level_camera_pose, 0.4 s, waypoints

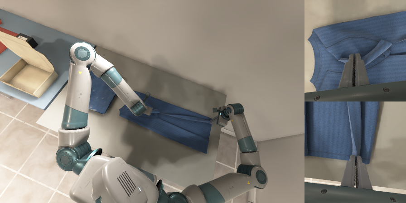R 549 941 285, 0 100 0, 36 0 93, 4. L 33 889 357, 14 92 37, 93 0 -37, 3. Base. Camera 983, 9 90 42, 99 -10 0
R637735321500600500536500593004 L508722339514592537593500463003 B500500500

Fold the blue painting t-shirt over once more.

R637736321500600500535500594001 L508731341514592537593500463000
